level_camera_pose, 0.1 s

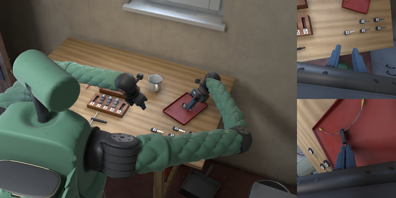R 237 1353 1421, -54 83 -16, 70 55 45, 1. L -29 1134 1204, 29 91 31, 73 0 -68, 29. Camera 1378, 0 67 74, 100 -1 0
R559838605446583484570555545001 L493783551529591531573500432029

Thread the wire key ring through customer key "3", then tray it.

R559838605446583484570555545013
